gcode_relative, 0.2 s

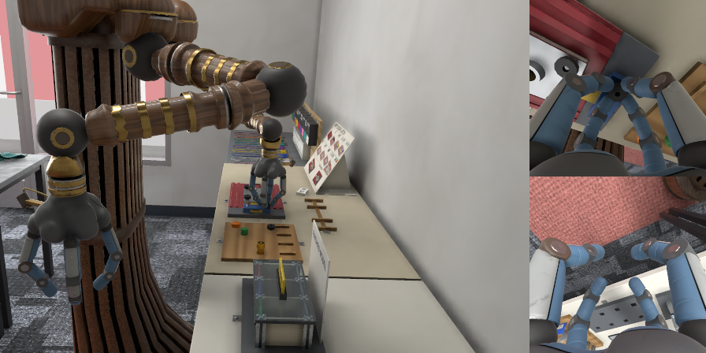R 48 -721 198, 0 0 -100, 94 34 0, 60, tips 0 -40 179, 40 0 179, 0 40 179, -40 0 179. L 441 147 57, -1 0 -100, 97 -26 -1, 22, tips 0 20 178, 21 -1 178, -1 -22 178, -21 0 178. Base. Camera 349 -1459 644, 5 96 -29, 100 -3 5

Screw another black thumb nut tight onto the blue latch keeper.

T1 G91 G1 X0.0 Y0.0 Z0.0 A0.0 B0.0 C0.0 S59.7
T2 G91 G1 X0.0 Y0.5 Z0.0 A0.0 B0.1 C-23.2 S7.4
